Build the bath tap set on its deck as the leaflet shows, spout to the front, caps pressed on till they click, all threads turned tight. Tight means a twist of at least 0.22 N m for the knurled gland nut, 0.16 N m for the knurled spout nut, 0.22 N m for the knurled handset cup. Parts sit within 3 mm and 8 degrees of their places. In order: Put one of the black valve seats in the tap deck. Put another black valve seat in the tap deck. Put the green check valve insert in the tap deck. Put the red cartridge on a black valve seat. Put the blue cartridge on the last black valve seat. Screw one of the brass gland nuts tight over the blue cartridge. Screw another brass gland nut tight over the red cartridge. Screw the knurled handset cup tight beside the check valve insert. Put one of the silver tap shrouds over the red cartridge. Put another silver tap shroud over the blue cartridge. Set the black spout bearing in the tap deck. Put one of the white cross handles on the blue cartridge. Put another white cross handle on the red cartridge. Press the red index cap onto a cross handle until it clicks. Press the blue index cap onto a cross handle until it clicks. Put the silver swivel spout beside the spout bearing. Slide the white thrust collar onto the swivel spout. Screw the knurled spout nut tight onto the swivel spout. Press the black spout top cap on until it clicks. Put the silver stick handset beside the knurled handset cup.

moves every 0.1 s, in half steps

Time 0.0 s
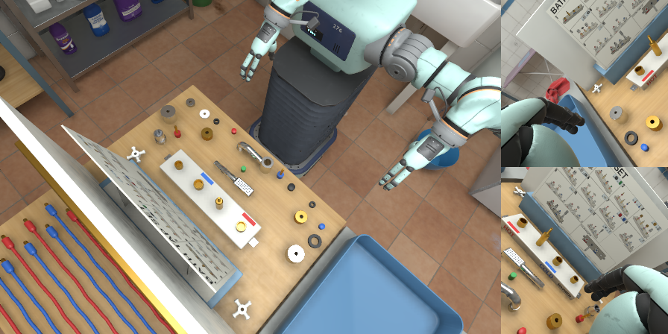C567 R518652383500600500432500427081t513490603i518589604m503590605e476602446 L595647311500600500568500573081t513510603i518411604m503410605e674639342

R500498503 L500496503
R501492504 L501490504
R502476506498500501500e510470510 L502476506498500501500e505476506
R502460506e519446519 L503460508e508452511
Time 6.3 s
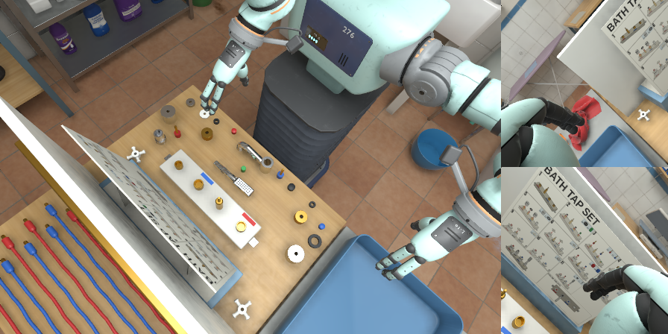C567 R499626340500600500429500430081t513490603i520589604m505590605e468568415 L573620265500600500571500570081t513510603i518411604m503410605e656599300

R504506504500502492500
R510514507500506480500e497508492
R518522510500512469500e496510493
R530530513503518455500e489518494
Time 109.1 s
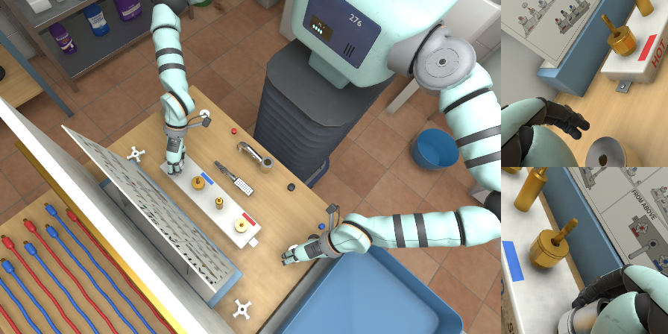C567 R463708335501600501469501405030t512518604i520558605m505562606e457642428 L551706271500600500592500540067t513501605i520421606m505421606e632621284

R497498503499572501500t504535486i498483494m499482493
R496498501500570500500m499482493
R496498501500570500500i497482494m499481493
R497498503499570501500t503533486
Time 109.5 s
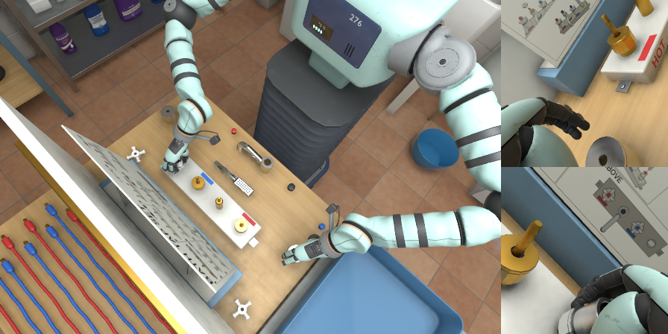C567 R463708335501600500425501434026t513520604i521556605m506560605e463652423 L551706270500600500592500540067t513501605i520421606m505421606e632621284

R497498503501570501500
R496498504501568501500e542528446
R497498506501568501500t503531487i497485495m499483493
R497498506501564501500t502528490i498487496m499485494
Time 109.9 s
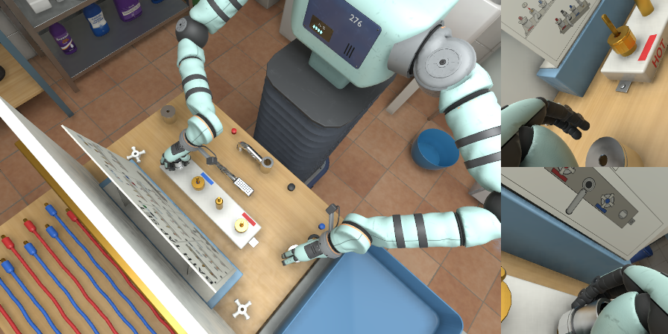C567 R462708334500600500402500481026t513520604i521557605m505560605e472659414 L551706270500600500592500540067t513501605i520421606m505421606e632621284

R499500507500540500500t502529489i498486496m499484494
Rt502532487i497484495m500482493
R500498506t502534486i497483495
Ri497483494
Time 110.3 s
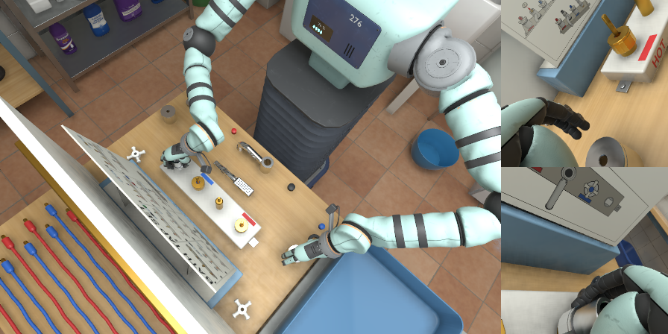C567 R462708334500600500400500499026t514520604i521557605m505560605e476661410 L551706270500600500592500540067t513501605i520421606m505421606e632621284

Rt501526491i498487496m499486495
Rt500509498i499496499m499495499
R500498506500498500500t500499500i499501500m500501500
R500498506500496500500t500499500i499502500
R500500506500488500500t500499500i499502500m500502500
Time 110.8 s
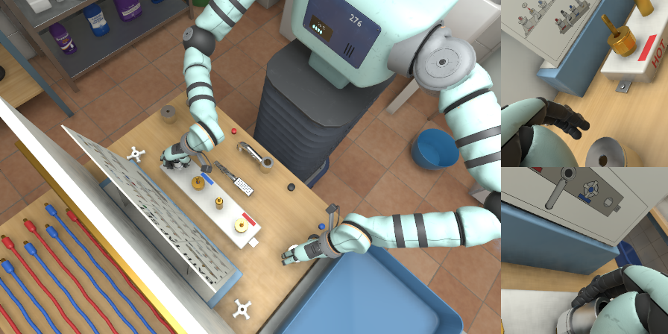C567 R462708335500600500400500497030t515517605i521559605m505562606e476661411 L551706271500600500592500540067t513501605i520421606m505421606e632621284

R501500504500454500500t499498500i500502500m500502500
R503498503500418500500t499494500i500505500m500505500e444462545
R501498504499402499500t498493500i499507500m500506500
R501498504499400499500t499495500i499505500m500504500
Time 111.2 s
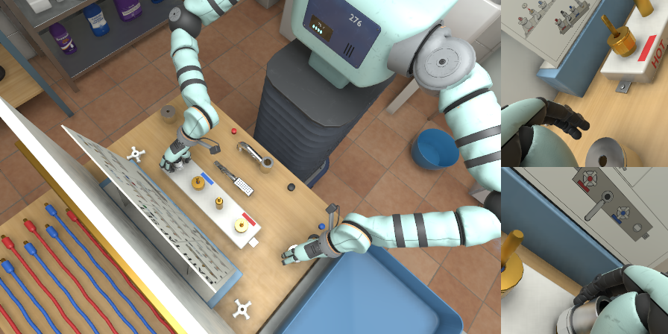C567 R463709335500600500419500442041t513512605i521565605m505567606e466654420 L551706271500600500592500540067t513501605i520421606m505421606e632621284

R501496504499398499500t499499500m500501500
R501498504499398499500m500499500e459438527
R503498506499396499500
R500496506499404499500t500501500
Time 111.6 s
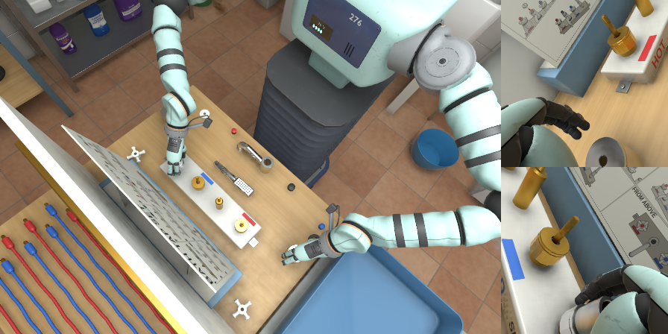C567 R463709336500600501482501402042t513512605i520566605m505567606e457642428 L551706271500600500592500540067t513501605i520421606m505421606e632621284

R497494503499442499500
hold
R499496501499496499500
hold
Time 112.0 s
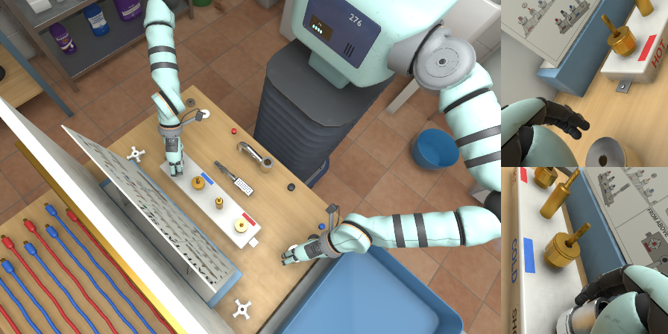C567 R463708335500600500499500400042t513512605i520566605m505567606e455636426 L551706271500600500592500540067t513501605i520421606m505421606e632621284

hold
R500498503500502500500t500503500i500497500m500497500
Rt500505500i500495500m500494500
R500498503500502500500i500495500
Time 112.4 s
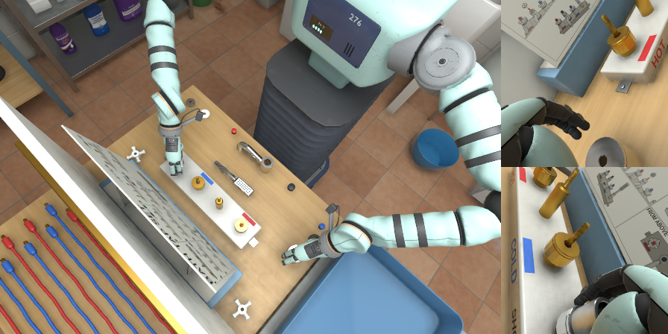C567 R463708335500600500498500400035t513515605i520563605m505563606e455636427 L551706271500600500592500540067t513501605i520421606m505421606e632621284

R500500503500504500500t500505500i500495500m500494500
Rt500505500i500495500m500494500
R500498503500508500500i500495500m500499500
R500498503500532500500t500501500i500499500m500498499
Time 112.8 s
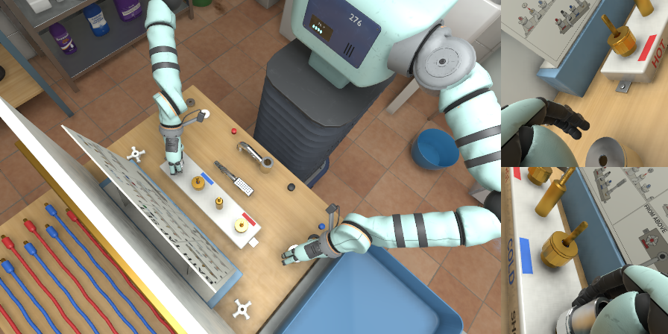C567 R463708335500600501491501400030t513517605i520559606m505561606e455637427 L551706270500600500592500540067t513501605i520421606m505421606e632621284

R500500503500556500500t501514496i499493498m500491496
R499500501499568501500t503527491i498487496m499484494
R499498501499570501500t504535485i497482494m499480492
R499498501499572501500t503531488i498485495m499482493
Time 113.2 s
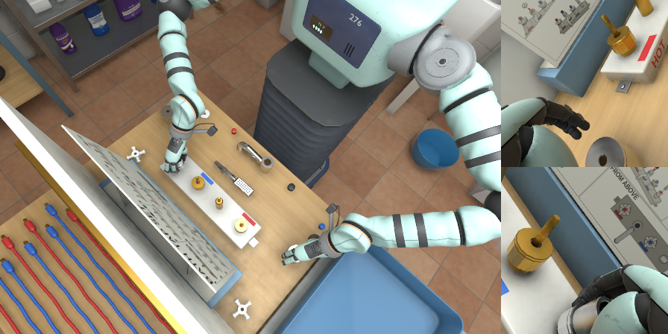C567 R463709335500600500443500418027t513520604i520558605m505560605e459646427 L551706271500600500592500540067t513501605i520421606m505421606e632621284

R497498500500572500500t503528490m500483494
R499498501500570500500t502524492i498488497m500485495
R497498503500564500500t502525492i498488497e534530455
R500498503500540500500t502527490i498487496m499484494
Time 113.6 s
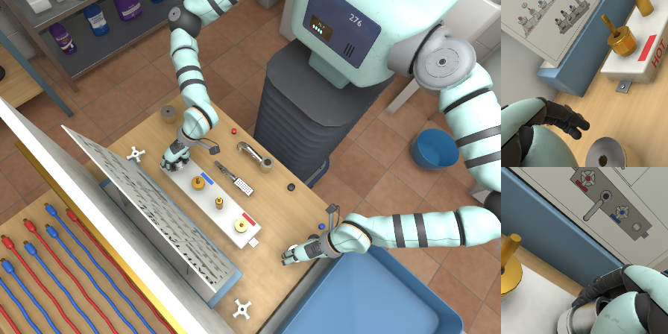C567 R463709335501600500411501454027t513519605i520558605m506560606e466654420 L551706270500600500592500540067t513501605i520421606m505421606e632621284

R500498503500514503500t502526491i498488496
Rt503527490i498487496
R499498504500500500500t504530488i498486495m499482493
R499498504500504500500t504535485i498483494m499480492
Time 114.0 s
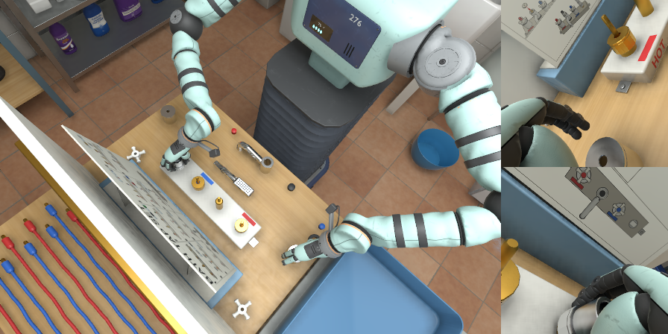C567 R463709335500600500410500457027t513519604i521557605m505560606e467655419 L551706271500600500592500540067t513501605i520421606m505421606e632621284

R499498504500522500500
R497498503500542500500
R497498503500550500500t503532487i497485495m500482493
R499498504500552500500t502525492i497489497m500486495e537516455
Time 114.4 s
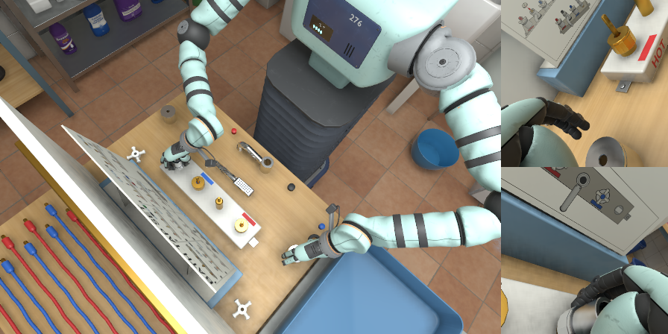C567 R462709335500600500401500487027t513519604i521557605m505560606e472658414 L551706270500600500592500540067t513501605i520421606m505421606e632621284

R499498504500552500500
R499498504500548500500t503529489i497487496m499484494
R501498504500530500500t503532487i497485495m499482493
R501498504t504535485i497483495m499480492
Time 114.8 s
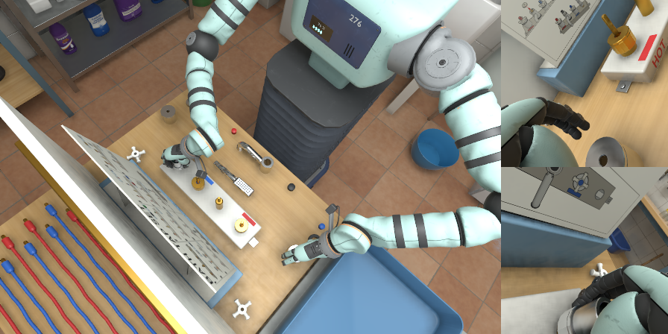C567 R462708334500600500401500515027t512519604i520557605m505560606e478661407 L551706270500600500592500540067t513501605i520421606m505421606e632621284

hold
Ri498483494
Rt504527490i498487496m499485494
R500498506500498500500t501510498i499496499m500495499
Rt500499500i500501500m500501500
R501498504500498500500t500499500i500501500
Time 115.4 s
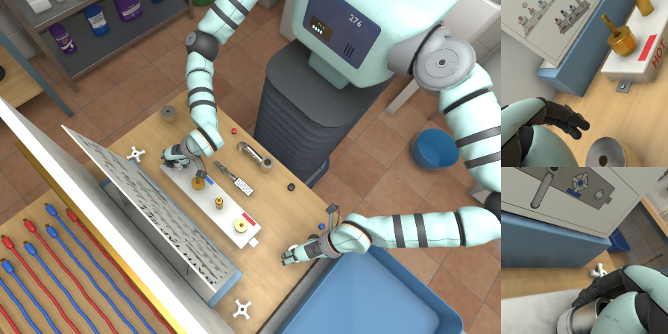C567 R462708334500600500401500514029t513518605i520558605m505561606e479661407 L551706270500600500592500540067t513501605i520421606m505421606e632621284

R501498504500490500500t500499500i500502500m500502500
R500498503500454500500t500498500i499502500m500502500
R500498503499420499500t500494500i499505500m500505500e441468548
R501498504499404499500t500494500i500507500m500505500
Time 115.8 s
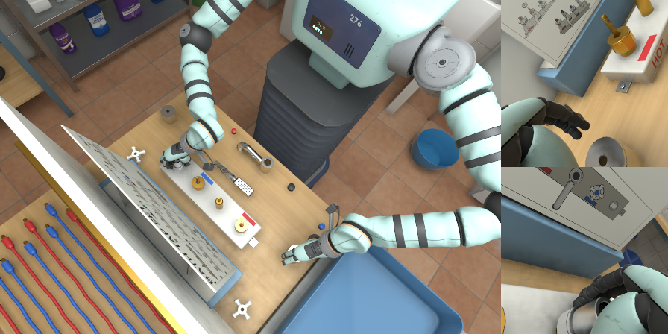C567 R462708335500600500402500482035t513515605i520561606m505564606e471658414 L551706271500600500592500540067t513501605i520421606m505421606e632621284

R501498504499400499500i500505500m500503500
R503498503499400499500t500499500m500500499e449448548
R503498503499406499500t500501500
R501496504497442500500
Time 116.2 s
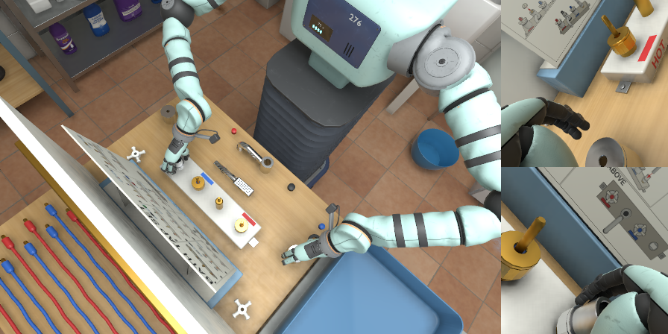C567 R463709335500600501439500421042t513511605i520566606m505566605e460648425 L551706271500600500592500540067t513501605i520421606m505421606e632621284

R500496503497478500500
hold
hold
R500498503500502500500t500503500i500497500m500497500
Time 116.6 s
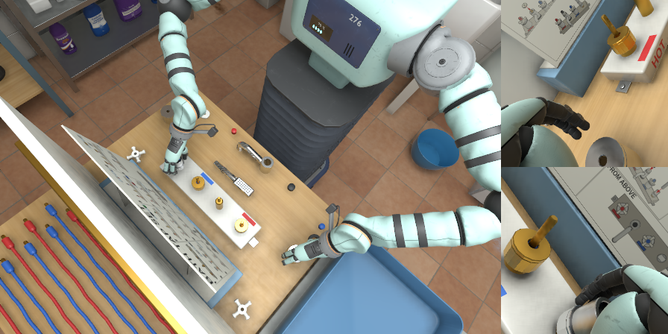C567 R463708335500600500447500415041t513512605i520566606m505566605e459646427 L551706271500600500592500540067t513501605i520421606m505421606e632621284

Rt500505500i500495500m500495500
R500498503500504500500t500505500i500494500
Rt500505500i500494500m500495500
R500498503500502500500t500505500i500494500m500495500
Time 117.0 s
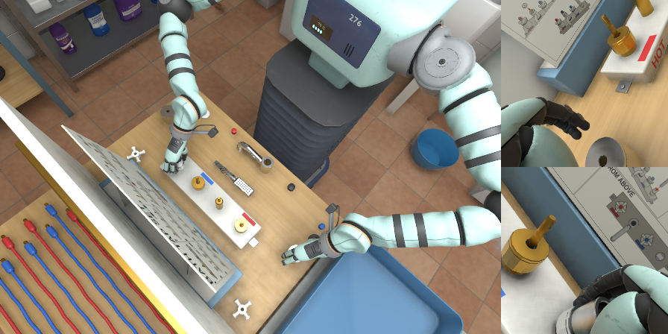C567 R463708335500600500445500417032t513516605i520560606m505562605e459647426 L551706271500600500592500540067t513501605i520421606m505421606e632621284

R500498503499508499500t500500499i500494500m500500499
R500500503499532499500t500507499i500496499m500497499
R500500503500558500500t502521494i499491497m499490496
R499498501501570501500t504533488i498485494m499484494e534532455
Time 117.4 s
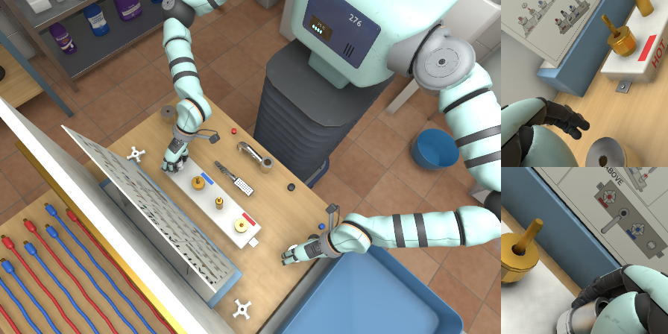C567 R463708335500600500427500432029t511518604i521558605m505562605e462651424 L551706271500600500592500540067t513501605i520421606m505421606e632621284

R497498503501572501500t506535486i497483494m499481493
R497498503500572500500t507535486
R494498506500566500500t506533486i497484495m499480493
R494498509501542501500m499480492
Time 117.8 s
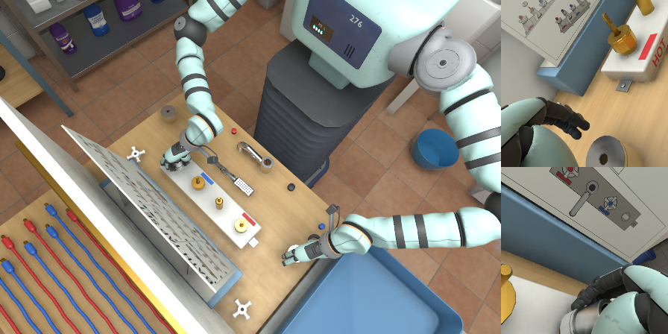C567 R463708334501600499403501477025t510521604i521555605m505561605e471657414 L551706270500600500592500540067t513501605i520421606m505421606e632621284

hold
hold
hold
R496500510500518500500
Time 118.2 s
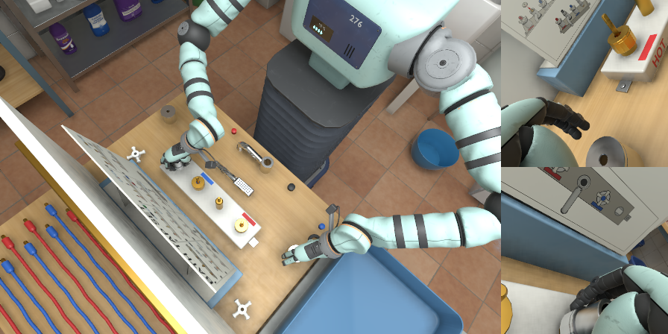C567 R463708334500600500401500484025t510521604i521555605m505561605e472658413 L551706270500600500592500540067t513501605i520421606m505421606e632621284

R496500510500536500500t509533486m500479492e525508469
R496500510500542500500
R496500510501538501500
R497500511501524501500
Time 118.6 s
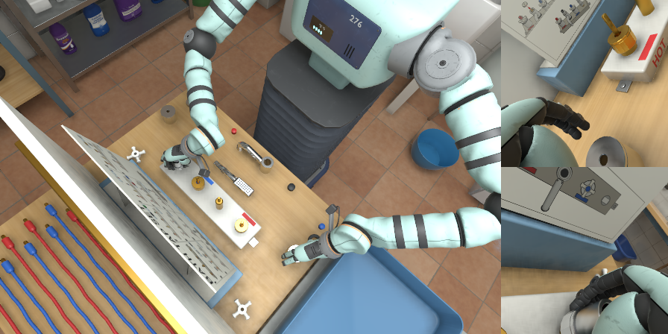C567 R462708334500600500400500510024t509521604i522554605m507562605e477660408 L551706270500600500592500540067t513501605i520421606m505421606e632621284

R497500511500510500500
Rt511533485m497478491
Rt504534485i496484494m498478492
Rt499525490i497488496m499483495 Lt500498500i500501500m500502500
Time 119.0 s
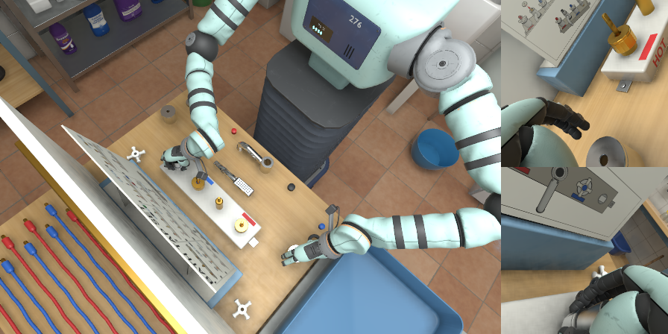C567 R462708333500600499401500513015t521528602i521551604m506560605e478660407 L551707270500600500592500540067t513501605i520421606m505421606e632621284

Rt495504499i499497499m500495499 L500506506t500495500i500503500m500505500
R501498516t494492502i500503500m500502500 L501516507
Rt494492502i500503500m500503500 L500520506t500496500i500503500m500505500
R501498513t494493501i500503500m500503500 L500518506t500496500i500503500m500505500
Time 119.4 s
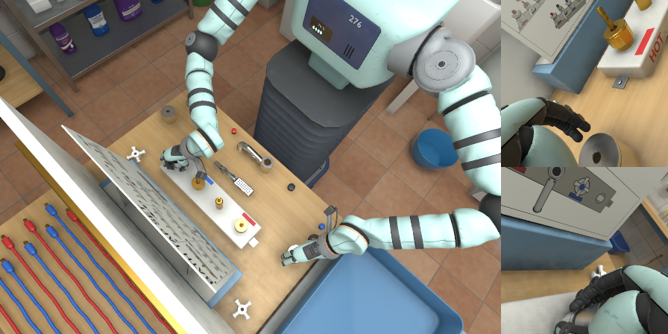C567 R462708334500600500401500514022t523524604i522555605m507562606e478661407 L550710270500600500592500540059t513496605i520424606m505426606e632623284

Rt494496500i500502500m500503500 L500514506t500496500i500503500m500505500
R500496506t494494500i500506500m500505500 L499508504t500496500i500503500m500505500
R499480504t493488500i499513500m500510500 Lt500496500i500503500m500505500
R499458504t492482499i498520499m499514499 Lt500496500i500503500m500505500
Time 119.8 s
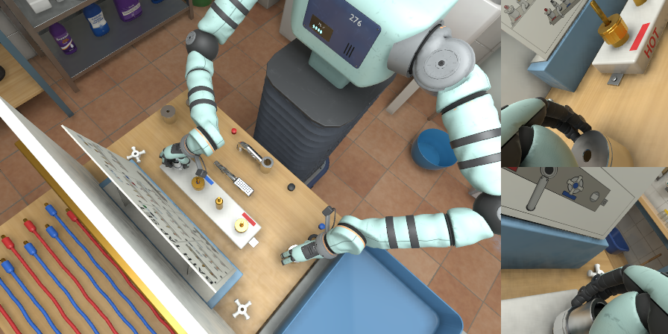C567 R462706335500600500401500514037t516515604i522562605m507568606e478661407 L550712271500600500592500540050t513492605i520427606m505432606e631625285

R497434511t495481500i498519500m499515500e496494499 Lt500496500i500503500m500505500
R494422525500494500500t499489500i498511500m499509500e489496511 Lt500496500i500504500m500501500
R483446557500470500500t501496500m499503500 Lt500501500i500504500
R476480586500446500500m500499499 Li500504500
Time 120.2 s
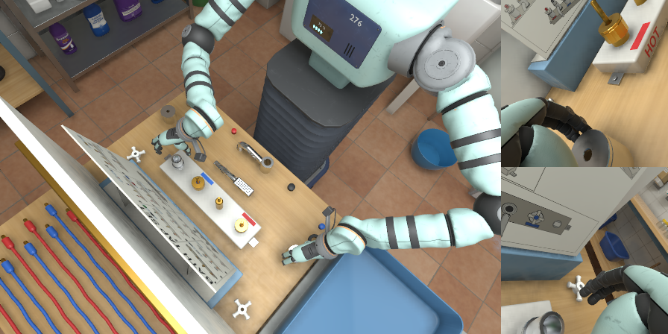C567 R460693341500600499400500504069t512499604i520580605m506581606e473660415 L551713270500600500592500540046t513490605i520431606m505433606e631625285

R475500596501432499500 Li500505500
R475510591501424499500m500499500 Li500505500
R478516582500422500500 Li500505500
R481518579500424500500 L501496501t500491499i500503499m500504498
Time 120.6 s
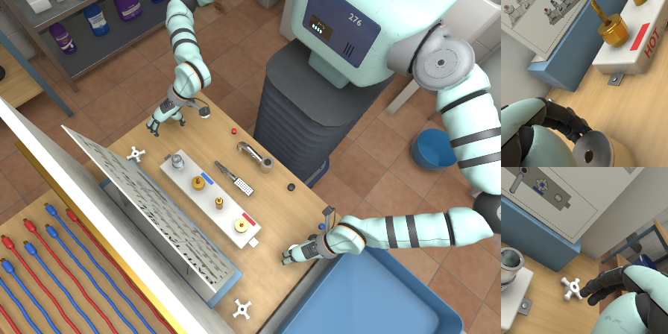C567 R455694360500600500412499452068t513499604i520579605m506580605e461651446 L550712271500600500592500540045t513492605i520435606m505434606e631625285

R479522581501424499500 L500478503t501482498i499506499m500508498
R478526582500424497500 L492456506t502475496i499509498m500511497
R478532579499434499500 L468436519500502500500t502478496i499510498
R480536571497446500500 L445422530500504500500t502477496i499513498m500512498
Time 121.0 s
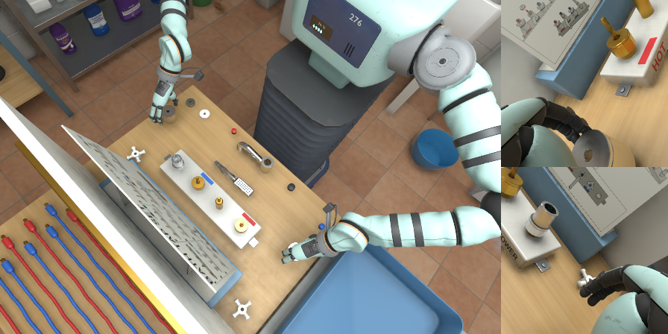C567 R451700377500600501450500414068t513499604i520579605m505579605e460637469 L547704272500600500592500539041t513489604i520435605m505436605e631621284

R485534550499466499500 L431422536500504500500
R490526527500484500500 L422428539500506500500m500511497
R497516511 L417434541500506500500
L412438543500506500500
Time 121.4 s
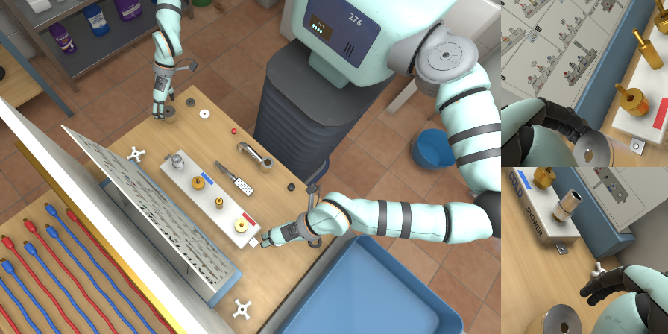C567 R449706383500600500465500406068t513499604i520579605m505579605e461633473 L531688280500600499593500536041t513489605i521436606m505436605e620617281

L410450546501506501500
L411468544501508501500
L435510534
L463548520499502501500
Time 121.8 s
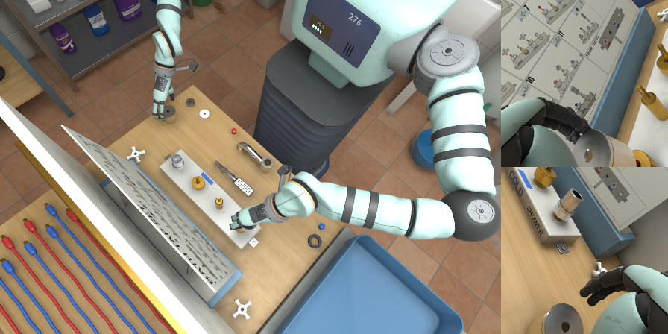C567 R449706383500600500465500406068t513499604i520579605m505579605e461633474 L513684288500600500595500531041t513489605i521436606m505436605e604619280

L486552509499502501500
L499538504
L503520503
hold
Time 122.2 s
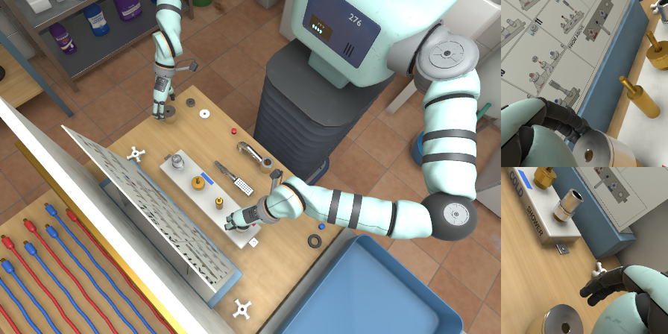C567 R449706383500600500465500406068t513499604i520579605m505579605e461633474 L511693289500600500595500531041t513489605i521436606m505436605e601625281

hold
hold
L499504501496500499500
L499512501494500497500
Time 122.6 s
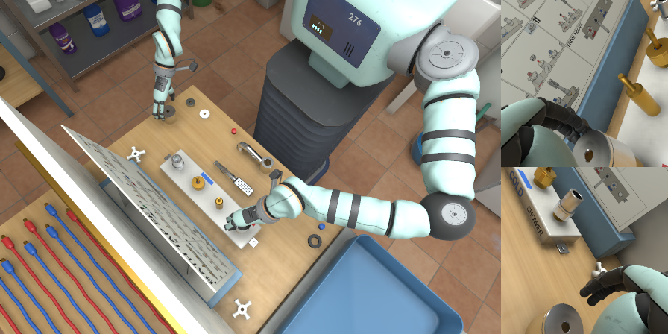C567 R449706383500600500465500407068t513499604i520579605m505579605e461633474 L511694289500600498595500531041t513489605i521436606m505436605e601625282

L499516501494500497500
L499514501
L501510501
L501504501
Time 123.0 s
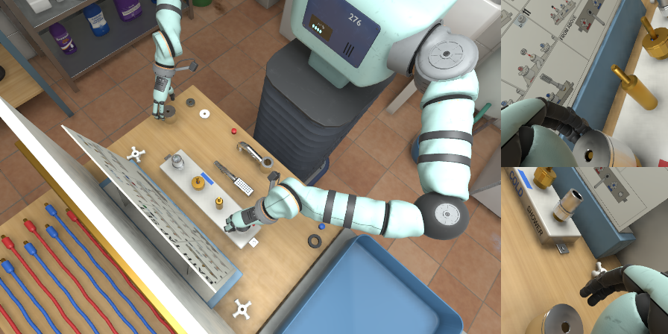C567 R449706383500600500465500406068t513499604i520579605m505579605e461633473 L511697288501600496595500531041t513489605i521436606m505436605e600628282

L500500503
hold
hold
L500512503e500502500
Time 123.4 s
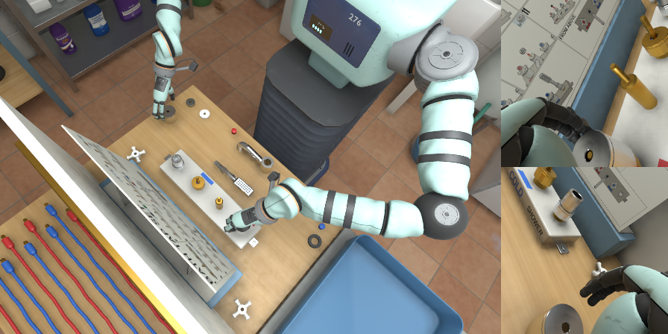C567 R449706383500600500465500406068t513499604i520579605m505579605e461633474 L511698288501600496595500531041t513489605i521436606m505436605e600628282

L500524503
L500526503
L500524503
L501518504
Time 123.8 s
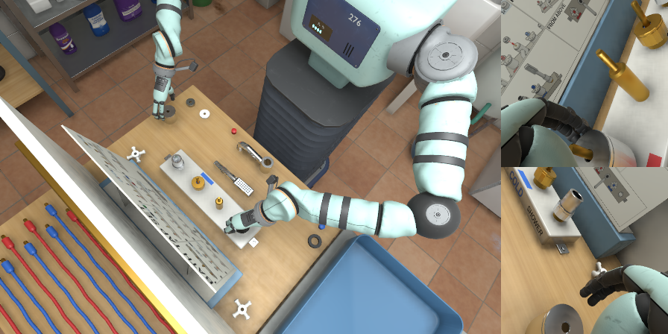C567 R449706383500600500465500406068t513499604i520579605m505579605e461633474 L511704288501600496595500531041t513489605i521436606m505436605e599631283

L500510503
L500504503
hold
hold
hold
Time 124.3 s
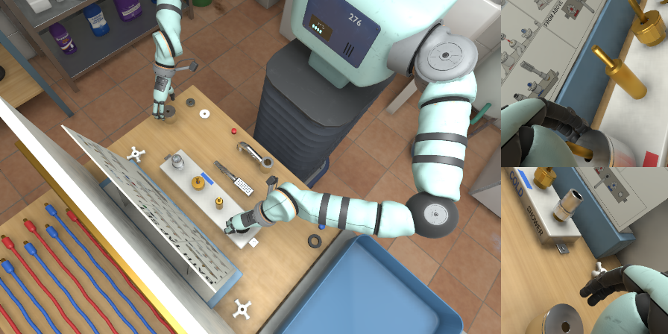C567 R449706383500600500465500406068t513499604i520579605m505579605e461633474 L511705288501600496595500531041t513490605i521436606m505436605e599632283

R499510501t500507500i500494500m500495500e497502492 Lt501488499i499506499m500505499
R499522501e499510490 L500500503500498500500t500499500i500501500m500501500
R500524503t500507500i500494500m500495500e501518493 Lt500501500i500499500m500499500
R500522503t500506500i500494500m500495500 L500498503500500500500t500501500i500498500m500498500
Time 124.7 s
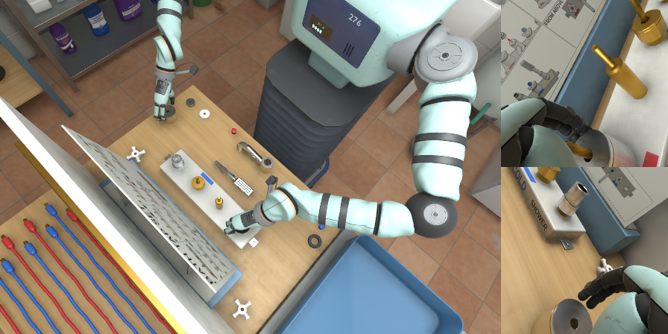C567 R449711383500600500465500406055t513506604i520573605m505574605e461635472 L511705288501600496595500531044t513492605i521434606m505435605e599633283

R500516503t500506500i500495500m500495500 Lt500502500i500498500m500498500
R500510503t500506500i500495500m500495500 L500494503t500502500i500497500m500497500
Rt500505500i500495500m500495500 L499478504t500508500i500491500m500491500
Rt500504500i500495500m500495500 L501456504t500506500i499491500m500491500
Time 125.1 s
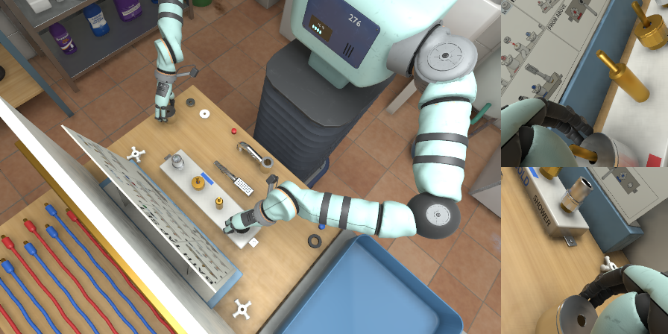C567 R449713383500600500465500406045t513511604i520568605m505569605e461637472 L511702289501600497595500531055t513496605i521428606m505429605e599632283

Rt500499500i501500500m500495500 L510432501t500503500
Rt500501500i500499500m500499500 L525424500
Rt500510499i500496500m500497499 L559454494500496500500
Rt501519497i499491499m500494498 L592494490501490499500e585474497
